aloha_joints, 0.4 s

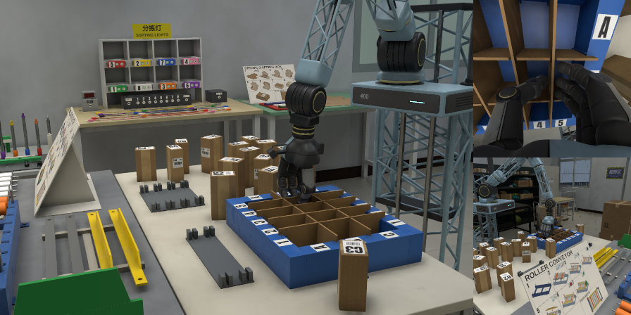R joints -19 46 -9 115 2 23 118, 627 83 95, -3 -11 -99, -31 -94 11, 13, tips 0 -20 176, 30 17 178, 0 17 178, -30 18 178. Torso joints 586. Camera 1575 1032 548, -59 -77 -25, -79 61 -2
[-0.326, 0.794, -0.162, 1.999, 0.038, 0.405, 2.061, 0.09, 0.000, -0.020, 0.176, 0.030, 0.017, 0.178, 0.000, 0.017, 0.178, -0.030, 0.018, 0.178, 0.586]

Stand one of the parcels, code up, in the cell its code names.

[-0.326, 0.713, -0.179, 2.016, 0.034, 0.468, 2.044, 0.19, 0.000, -0.029, 0.176, 0.030, 0.027, 0.178, 0.000, 0.027, 0.178, -0.030, 0.027, 0.178, 0.586]
